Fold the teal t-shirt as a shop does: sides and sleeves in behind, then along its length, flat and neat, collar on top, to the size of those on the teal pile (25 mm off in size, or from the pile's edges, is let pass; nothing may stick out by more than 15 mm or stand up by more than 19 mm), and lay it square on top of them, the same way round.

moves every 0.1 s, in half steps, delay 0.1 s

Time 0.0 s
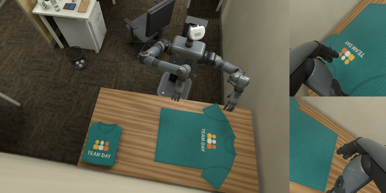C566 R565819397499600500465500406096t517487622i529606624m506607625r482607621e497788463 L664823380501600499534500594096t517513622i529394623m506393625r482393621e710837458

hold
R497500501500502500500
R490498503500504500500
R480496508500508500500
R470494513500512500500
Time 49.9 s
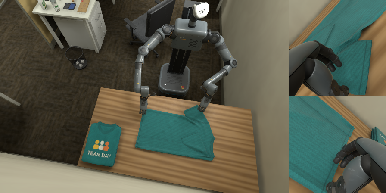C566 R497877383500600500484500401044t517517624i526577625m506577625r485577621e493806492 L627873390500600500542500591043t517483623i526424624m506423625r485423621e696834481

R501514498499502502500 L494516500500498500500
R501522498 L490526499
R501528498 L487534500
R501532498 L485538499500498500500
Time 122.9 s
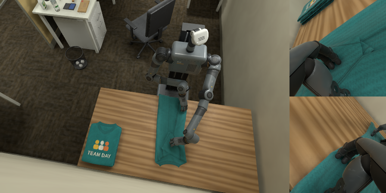C566 R589887398500600499521499402074t517502623i528592624m506591624r484589621e511868469 L567886312500600500599500511058t517490623i527416625m506416624r484417621e619815392

R499502497i500499500
Rt500500501m500501500
Ri500499500
Rt500501500i500499500m500500501
Rt500504500i500497500r500496500
Rt500510500i499493500m500497500r500495500
Rt500516500i499490501m500495500
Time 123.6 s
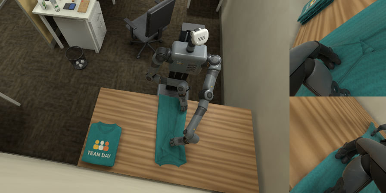C566 R589887398500600499521499402072t517503624i528591624m506591625r484588621e511868469 L567886312500600500599500511058t517490623i527416625m506416624r484417621e619815392

Rt500512500m500495500r500496500 Lm500499501
Rt500506500i500495500m500495500r500495500
Ri500496500m500495500r501493500
Rm500495500r501494500
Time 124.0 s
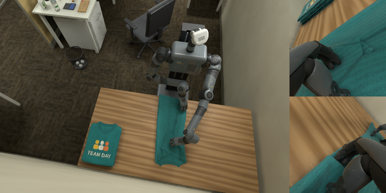C566 R589887398500600499521499402052t517516624i527582625m506586625r484582621e511868469 L567886312500600500599500511057t517490623i527416625m506416625r484417621e619815392

Rt500500499i500497500r500495500
Rm500497500
Rr500498500
Ri500498500m500498500r500498500
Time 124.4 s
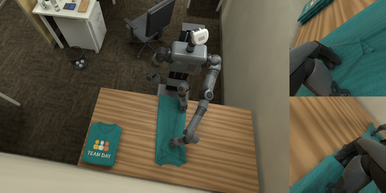C566 R589887398500600499521499402049t517515623i527579625m506581625r485575621e511868469 L567886312500600500599500511057t517490623i527417625m506416625r484417621e619815392

R500502500t500500501 Li500500499
R500496500 L498498499m500498500e512508502
R500486500502500501500r500499500 L498490499500500500500e527514497
R500470500m500499500 L500474500e545514493
R500456500i500499500m500499500r500499500 L501458503i500500501m500499500
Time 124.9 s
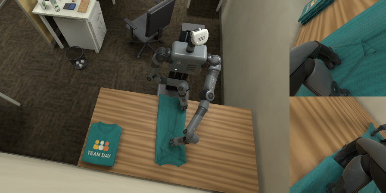C566 R589885398500600500521500402048t517515624i526578625m506580625r485573621e512868468 L567885312500600500599500511058t517490623i527417624m506415625r484417621e622817391

R500450500t500495500i500505500m500503500r499510500 L502450507m500501500
R496450501t500490500i501511500m500509500r499514500 L504446508
R487456500t500490500m500509500r499514500 L509450510502496501500
R475460498m500506500 L517452512502494501500m500501500
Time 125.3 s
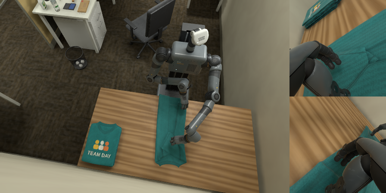C566 R588875398500600500521500402061t517509624i527585625m506585625r484584621e514868465 L567874313501600500599499511058t517490623i527417625m506416625r484417621e633818390

R463464497 L528454516499490502500
R450468497 L538456520500484500500
R439472498 L547458523502480501500e585500511
R427474497 L553460525502478501500e588496516
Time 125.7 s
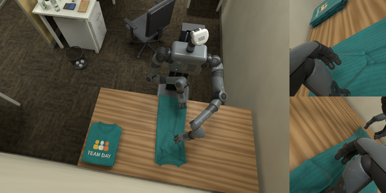C566 R579867397500600500521500402068t517504624i527589625m506589625r484589621e512867465 L574864317501600500598500521057t517490623i527417625m506416625r484417621e648819390

R418478497e487504544 L560466528502474501500
R415480493500498500500e581532584 L565472532500472500500
R417488494e651540594 L566478530500474500500
R425496497e655520565 L558482527502478501500
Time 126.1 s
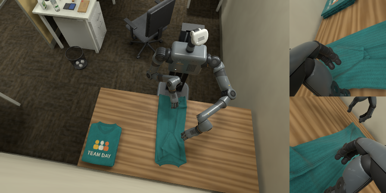C566 R561862396501600500522500402068t517504624i527589625m506589625r484589621e514869476 L587857323501600499592500540057t517490623i527417625m506416625r484417621e668819395

R444500497e608502530 L542490519502482501500
R461502497e564496510 L525496509502488501500
R479502499e529496502 L511500504
R494500500
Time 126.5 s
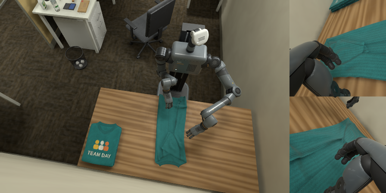C566 R550862396500600500522500402068t517504624i527589625m506589625r484589621e539871485 L596855327500600500586500550057t517490623i527417625m506416625r484417621e678819401

hold
hold
hold
B494500500
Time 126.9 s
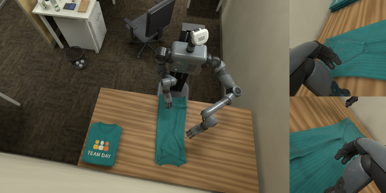C566 R549862396500600500521500402068t517504624i527589625m506589625r484589621e540871485 L596855327500600500587500550057t517490623i527417625m506416625r484417621e679819401

B482500500
B468500500
B457500500
B447500500
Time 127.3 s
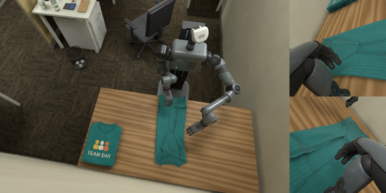C566 R551863404500600501521501402068t517504624i527589625m506589625r484589621e541871492 L597855336500600501587500550057t517490623i527417625m506416625r484417621e680819408

B441500500
B438500500
B438500500
B442500500
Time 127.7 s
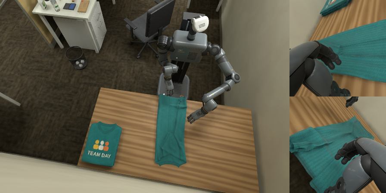C566 R555862430500600500521500402068t517504624i527589625m506589625r484589621e545871516 L602855362500600501587500550057t517490623i527417625m506416625r484417621e684819432

B448500500
L499502497 B457500500
B469500500
B482500500
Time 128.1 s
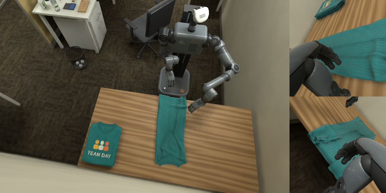C566 R559862452500600500521500402068t517504624i527589625m506589625r484589621e549871539 L605854383500600500587500550057t517490623i527417625m506416625r484417621e688819455

R499502496503500499500
hold
R499502496
hold
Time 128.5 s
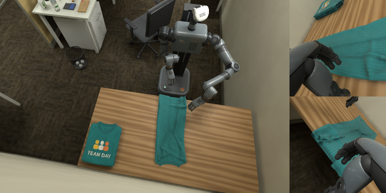C566 R559862454500600501521501402068t517504624i527589625m506589625r484589621e550871543 L605855385500600501587500550057t517490623i527417625m506416625r484417621e688819459

hold
hold
hold
hold
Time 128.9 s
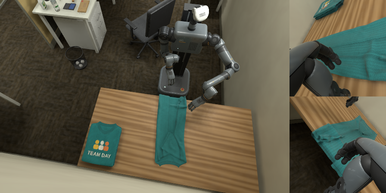C566 R559862454500600501521501402068t517504624i527589625m506589625r484589621e550871543 L605855385500600500587500550057t517490623i527417625m506416625r484417621e688819459

hold
hold
hold
hold
Le496510501
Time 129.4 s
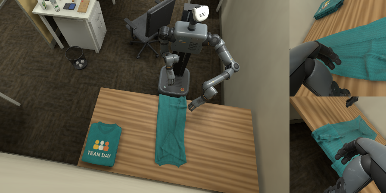C566 R559862454500600501521501402068t517504624i527589625m506589625r484589621e550871543 L605855385500600500587500550057t517490623i527417625m506416625r484417621e688819459

Le485534505
Le474556508
L498500499e466562511
Le460560511
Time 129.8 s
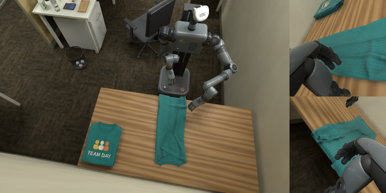C566 R559862454500600501521501402068t517504624i527589625m506589625r484589621e550871543 L605855385500600501587500550057t517490623i527417625m506416625r484417621e686825460

L500498500e456558512
Rm500499500r500499500 Le451556512
R498500499t500504500i500496500m500495500r500495500 L499500502500498500500e464538511
R492500497499502496500 L501500504501496503500e487516508
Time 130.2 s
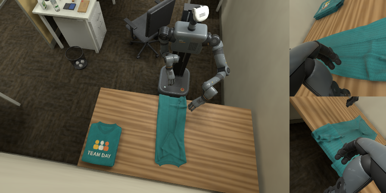C566 R559862454500600501521501402068t517504624i527589625m506589625r484589621e550871543 L606855385500600501587500550057t517490623i527417625m506416625r484417621e676838463

R487502493499506491500i500496500 L503500510504492506500
R480504491498508489500t500499500i500500499m500499500 L505500515507488509500
R471506486497510484500t500507500i500496500m500497500r500499500 L506502519510482514500
R464506483497512480500t500502500i500499500m500499500e497502501 L507504524510476519500
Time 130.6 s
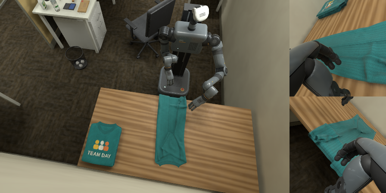C566 R556863453506600500518499402061t517508624i527584625m506584625r484584621e551871544 L606855387495600503584502555057t517490623i527417625m506416625r484417621e675841465

R461508484495514479500t500505499i500496500m500498499e481504506 L506504525510474520500
R459508483494516481500t500499500i500501500m500501500e473502512 L507506528510474520500
R461508484492516480500e473500516 L506506530506476519500
R463510485491514482500e473498522 L505508529504476518500
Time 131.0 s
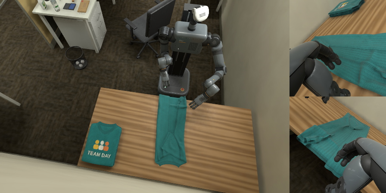C566 R549864449520598495507494400054t517512624i527582625m506582624r484584621e548871545 L607856393480598508571509570057t517490623i527417625m506416625r484417621e678849474

R467510486491514484500t500499500e472498524 L505510529504476518500
R469508487489514483500e473496529 L505508527502476520500
R472510488488512485500e474496531 L506510530498476518500
R475510491489512490500e476494532 L505510529497478516500
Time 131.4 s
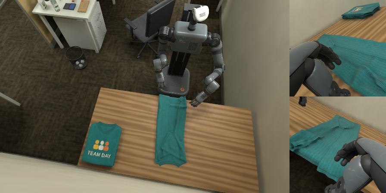C566 R542866445532594486496487401057t517510624i527583625m506584625r484584621e542871550 L607858399464593505555516582057t517490623i527417625m506416625r484417621e680856486

R481512493488512492500e484494534 L505512529497480516500
R485512495488510492500e492492533 L503512529495480515500
R489512496489508496500e499492532 L503512529493480513500
R494510500488508498500e501492532 L503512529493482513500
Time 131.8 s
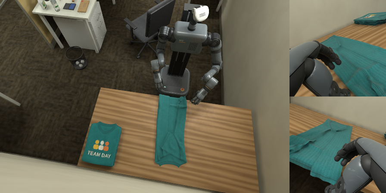C566 R538868443538589476487479403058t517510624i527583625m506584625r484584621e538870557 L608860405453588495539525589057t517490623i527417625m506416625r484417621e679863500

R497510501487506500500e501492534 L503512529492484512500
R501510503487506500500e503490535 L501512528492486510500
R501512503487506502500e504488536 L500514530490486509500
R499514502487506502500e503486535 L501514528488488509500
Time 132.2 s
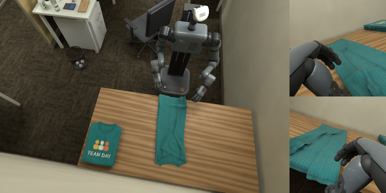C566 R537870443537586466482471406058t517510624i527583625m506584625r484584621e539868564 L608863411447583484525533591057t517490623i527417625m506416625r484417621e675868515

R501514503485506501500e503486533 L501514528489490507500
R501512503485506501500e505486534 L501514526490490505500
R501514503484504503500e505488529 L501514526488492504500
R501514503484504503500e503486529 L499516527486494504500
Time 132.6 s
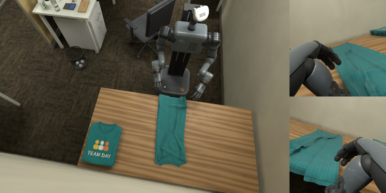C566 R537873443534582455479460411058t517510624i527583625m506584625r484584621e539865571 L608866417445579473515542590057t517490623i527417625m506416625r484417621e671869529

R503514503484506503500e503486527 L497518527486492504500
R502512505483504505500e503486527 L495518526484492503500e481490559
R504514506483504505500e498486525 L495520526483494500500e485488554
R504514506483504505500e492486523 L495522526481494500500e479486554
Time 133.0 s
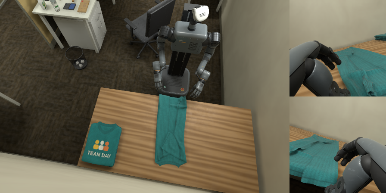C566 R537876443531577444477449417058t517510624i527583625m506584625r484584621e540862577 L608869422445574461509552585057t517490623i527417625m506416625r484417621e667867543

R504516506483502507500 L493522525481494500500e472484554
R504516506480500508500 L493522527480494497500e472484549
R507516505480500508500 L491524526480494495500e473482546
R509516505480500508500 L491526525478496496500e474482537
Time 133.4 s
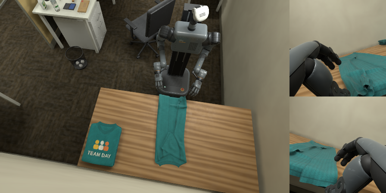C566 R538879444526570434479437425058t517510624i527583625m506584625r484584621e539859582 L606874428448568448506564577057t517490623i527417625m506416625r484417621e661864554

R508516507480500510500 L491526525476496496500e478484532
R508518507479498512500 L491526525477496494500e484488526
R507516505480496510500 L488524521480500495500e490490518
R505512504484496509500 L493518514482500496500e495494509
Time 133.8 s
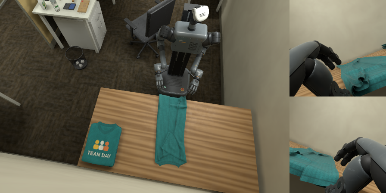C566 R540882445522561424485425436058t517510624i527583625m506584625r484584621e538858584 L605879433452560436507576565057t517490623i527417625m506416625r484417621e656860562

R505508504489496507500 L496514511487500495500
R506506502492498504500 L497510508492500497500
hold
hold
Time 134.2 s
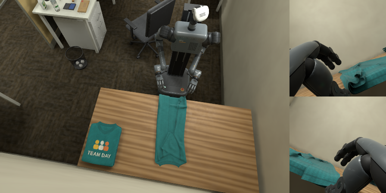C566 R541883446521554419490418443058t517510624i527583625m506584625r484584621e534857583 L604882435454554430509582557057t517490623i527417625m506416625r484417621e655859563

Rt500499500i500501500m500501500r500501500 Li500499500m500499500r500499500
R500500500499500502500t500493500i501507500m500507500r499507500 L500502500498500499500t500506501i501493500m500494500r499493500
R500502500497500501500t500490500i501510500m500510500r499510500 L499504502496500501500t500510501i501490500m500490500r499489500
R500506500496500501500 L499508502496500501500t500509500
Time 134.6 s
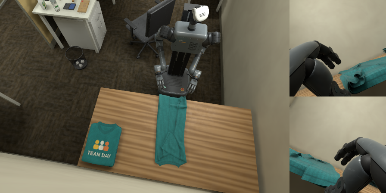C566 R541884446520554418491418444066t517506624i527588625m506588625r484588621e534858583 L603882435454553429510582556065t516494624i527412625m506413625r484412621e655859563

R500508500493500502500 L500510500493498502500
R500508500490502503500 L498512499491498501500r500499500
R501510498490502503500 L496512499491500501500i500499500
R501510496490502503500 L497512497491500501500
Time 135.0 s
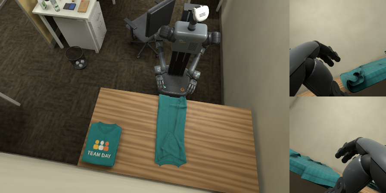C566 R541885446519549415491415449078t517500624i528593625m506594625r483594621e534858583 L603885435454549426509585551077t516500623i528407625m506406625r483406621e654860563

R501508496491500501500 L497512497491498501500
R501508496491500501500 L495512496491498501500
R500508494493502502500 L495510496491500501500
R500508494493502502500 L496510494492500499500
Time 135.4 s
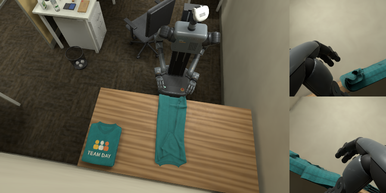C566 R542887445518544412492411455078t517500624i528593625m506594625r483594621e533859580 L602887434454543422507589545078t516501623i528406625m506406625r483406621e653861561

R500508494493500502500 L498510495494500500500
R500508494493500502500 L498510495493498502500
R501508492493500502500 L496508494493498502500
R501506492495500502500 L496508492494500500500
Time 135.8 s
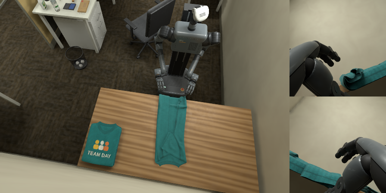C566 R542888443517539409493409460078t517500624i528593625m506594625r483594621e533861578 L602889433454539420506591540078t516501623i528406625m506406625r483406621e652863558

R500506494495502502500 L496508492496500501500
R501506492496502501500 L496508492496500501500
R501506492496500501500 L494508494496500501500
R499504491496500501500 L494506494496500501500e505506487
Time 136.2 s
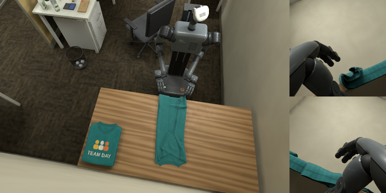C566 R542890441516535408494407463078t517500624i528593625m506594625r483594621e533862575 L601891431454535418506593536078t516501623i528406625m506406625r483406621e652864555

R499506491497500501500 L494506492e507506486
R500504489497500501500 L495506490498500499500e505506487
R500504489 L496506492e502506488
R500504489 L494504492497500501500e502506488
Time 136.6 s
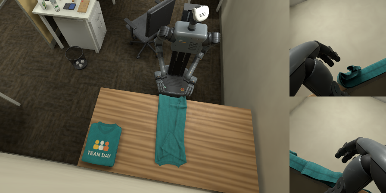C566 R542891439516533407494406465078t517500624i528593625m506594625r483594621e533864572 L600892429454533418506594535078t516501623i528406625m506406625r483406621e652865552

R500504489497500501500 L494504492e500506487
R500504489 L495504490e500504489
R501502490500500500500 L495504490
R500502489 L495502490
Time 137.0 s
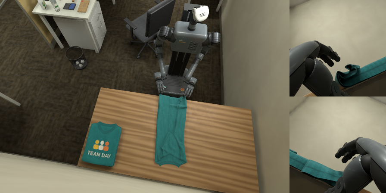C566 R542892437516532407495406467078t517500624i528593625m506594625r483594621e533865569 L599893427454532417505594534078t516501623i528406625m506406625r483406621e653867549

R500502489 L497502490
R500502489 L495502490
R500502489 L495502490
R500502489 L495502490
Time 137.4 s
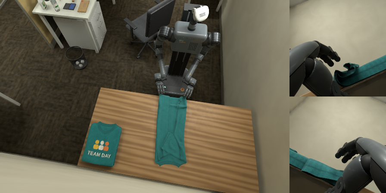C566 R541892434516533407495406466078t517500624i528593625m506594625r483594621e533866567 L598893425454532417505594534078t516501623i528406625m506406625r483406621e652867547

R500502489 L495502490
R500500489 L495500490
R500502489 L495500490
R500502489 L495502490
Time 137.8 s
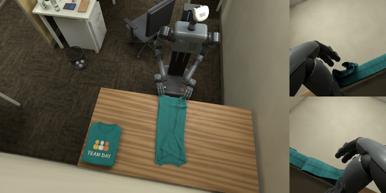C566 R541892432516533407495406466078t517500624i528593625m506594625r483594621e533867565 L597893423454532417505594534078t516501623i528406625m506406625r483406621e651868545

R500500489 L497502490
R500500489 L497500490
R500502489 L495500490
R500502489 L495502490
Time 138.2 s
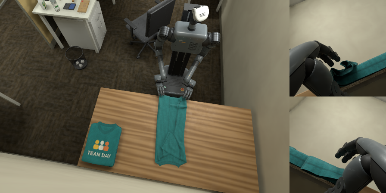C566 R541893430516533407495406466078t517500624i528593625m506594625r483594621e533867563 L596894421454532417505594534078t516501623i528406625m506406625r483406621e650869543

R498500489 L497502490
R500500489 L498500489
R500500489 L496498488
R500500489 L495500490
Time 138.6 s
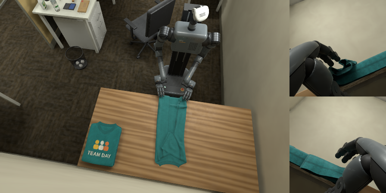C566 R541893427516533407495406466078t517500624i528593625m506594625r483594621e532868561 L595894418454532417505594534078t516501623i528406625m506406625r483406621e649869541

R499500491 L498502493e505502491
L499500496
hold
hold
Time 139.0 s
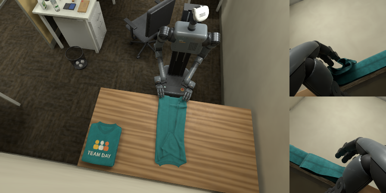C566 R541893426516533407495406466078t517500624i528593625m506594625r483594621e532868559 L595894417454532417505594534078t516501623i528406625m506406625r483406621e650870539

hold
R501500498
R500500494 L498500495
R500500489 L497500490
R498500487 L496500488
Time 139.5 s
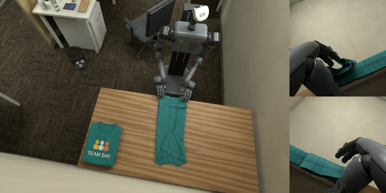C566 R541893425516533407495406466078t517500624i528593625m506594625r483594621e532869559 L594894416454532417505594534078t516501623i528406625m506406625r483406621e650870538

R498500489 L498500489
R500498489 L498500489
R500498489 L498500489
R500500489 L497500490501500498500
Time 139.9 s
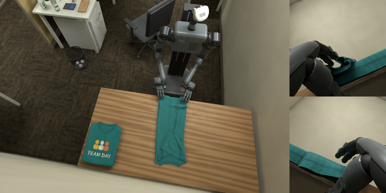C566 R541893422516533407495406466078t517500624i528593625m506594625r483594621e532869556 L594894413454532417505594534078t516501623i528406625m506406625r483406621e649870536

R500500489 L495500490
R500498489 L495498490
R498498489 L498498489
R498500489 L498498489
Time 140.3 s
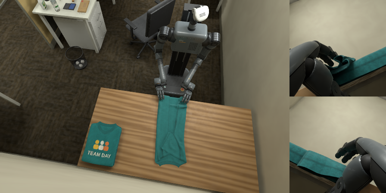C566 R541893420516533407495406466078t517500624i528593625m506594625r483594621e532870554 L593894411455533417506594534078t516501623i528406625m506406625r483406621e648871534

R500500489 L497500490e507502487
R500500489 L497502490e509502486
R500500489 L497500490e507502487
R498500493 L498500493
